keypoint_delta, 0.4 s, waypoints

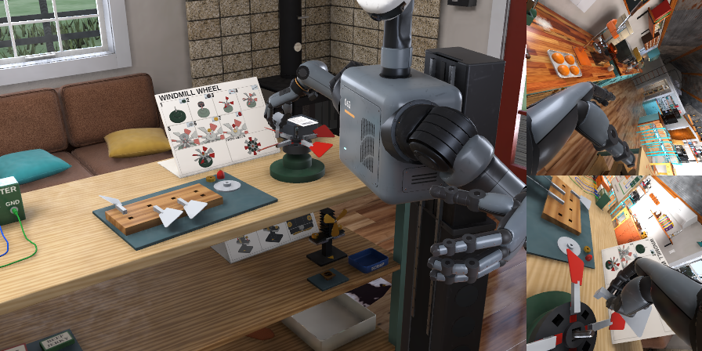R 30 600 1924, -9 97 23, -100 -9 1, 6, tips 16 36 124, 25 58 125, 6 58 125, -14 43 57. L 223 364 709, -98 1 22, 21 -34 92, 96, tips 17 13 122, 29 -106 124, 6 -107 125, -18 -107 121. Base. Camera 772, -1 38 93, 100 3 0

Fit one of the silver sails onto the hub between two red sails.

R552496561514505447526510452t504524490i499487496m500489494r500500500 L500500500 B500500500
